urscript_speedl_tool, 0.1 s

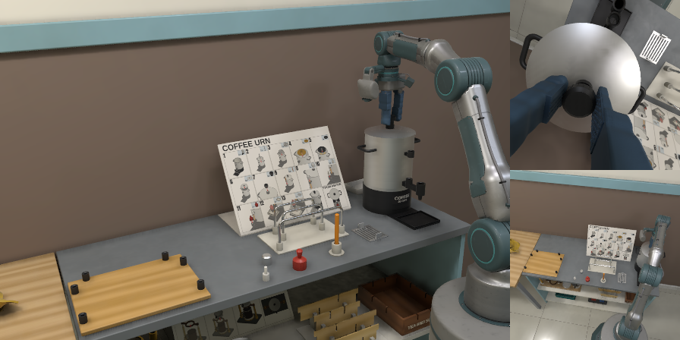R 415 422 1644, 1 100 -1, -82 0 -58, 34. Base. Camera 1550, -1 33 94, 100 4 0

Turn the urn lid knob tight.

speedl(in_tool([-0.024, -0.001, 0.000, 0.01, 0.01, 1.93]), a=5)
rq_move(255)
set_base([0.000, 0.000, 0.00])
